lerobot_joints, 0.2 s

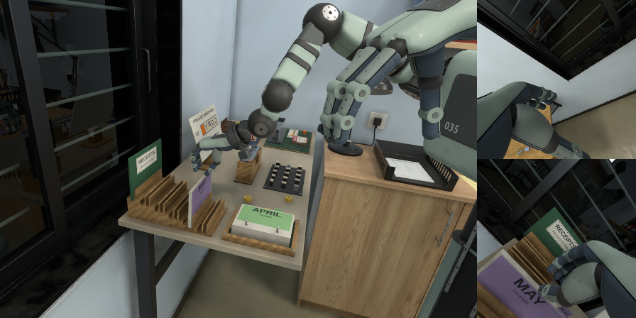R joints 115 15 30 94 45 31 11, 620 -231 970, 24 -10 -96, 88 -39 27, 18, tips 12 24 105, 17 55 105, 3 55 105, -11 55 102. L joints 154 45 55 108 70 -14 -30, 492 242 1245, 0 0 -100, -100 0 0, 81, tips 13 10 103, 18 -89 104, 3 -89 105, -11 -90 102. Torso joints 806. Base. Camera 661 472 1315, -17 -90 -40, -98 15 8
{"right_j1.pos": 115.3, "right_j2.pos": 15.2, "right_j3.pos": 30.5, "right_j4.pos": 94.4, "right_j5.pos": 45.5, "right_j6.pos": 30.9, "right_j7.pos": 11.2, "right_grip.pos": 22, "right_thumb_x.pos": 12.0, "right_thumb_y.pos": 24.3, "right_thumb_z.pos": 104.8, "right_index_x.pos": 17.5, "right_index_y.pos": 54.6, "right_index_z.pos": 105.1, "right_middle_x.pos": 3.2, "right_middle_y.pos": 54.8, "right_middle_z.pos": 105.3, "right_ring_x.pos": -10.5, "right_ring_y.pos": 55.1, "right_ring_z.pos": 102.1, "left_j1.pos": 154.5, "left_j2.pos": 44.6, "left_j3.pos": 55.3, "left_j4.pos": 108.2, "left_j5.pos": 70.2, "left_j6.pos": -13.7, "left_j7.pos": -29.9, "left_grip.pos": 100, "left_thumb_x.pos": 12.6, "left_thumb_y.pos": 10.3, "left_thumb_z.pos": 103.3, "left_index_x.pos": 17.7, "left_index_y.pos": -89.0, "left_index_z.pos": 104.3, "left_middle_x.pos": 3.4, "left_middle_y.pos": -89.5, "left_middle_z.pos": 105.3, "left_ring_x.pos": -10.6, "left_ring_y.pos": -90.1, "left_ring_z.pos": 102.1, "t1.pos": 805.7, "forward.pos": 0.0, "left.pos": 0.0, "turn_left.pos": 0.0}

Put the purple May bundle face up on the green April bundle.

{"right_j1.pos": 112.6, "right_j2.pos": 14.5, "right_j3.pos": 29.9, "right_j4.pos": 92.9, "right_j5.pos": 44.5, "right_j6.pos": 32.3, "right_j7.pos": 11.6, "right_grip.pos": 22, "right_thumb_x.pos": 12.1, "right_thumb_y.pos": 24.3, "right_thumb_z.pos": 104.8, "right_index_x.pos": 17.2, "right_index_y.pos": 54.8, "right_index_z.pos": 105.0, "right_middle_x.pos": 3.2, "right_middle_y.pos": 54.9, "right_middle_z.pos": 105.3, "right_ring_x.pos": -11.0, "right_ring_y.pos": 54.7, "right_ring_z.pos": 102.1, "left_j1.pos": 154.5, "left_j2.pos": 44.6, "left_j3.pos": 55.3, "left_j4.pos": 108.1, "left_j5.pos": 70.2, "left_j6.pos": -13.7, "left_j7.pos": -29.9, "left_grip.pos": 100, "left_thumb_x.pos": 12.6, "left_thumb_y.pos": 10.3, "left_thumb_z.pos": 103.3, "left_index_x.pos": 17.7, "left_index_y.pos": -89.0, "left_index_z.pos": 104.3, "left_middle_x.pos": 3.4, "left_middle_y.pos": -89.5, "left_middle_z.pos": 105.3, "left_ring_x.pos": -10.6, "left_ring_y.pos": -90.1, "left_ring_z.pos": 102.1, "t1.pos": 805.7, "forward.pos": -0.1, "left.pos": 0.0, "turn_left.pos": 0.0}
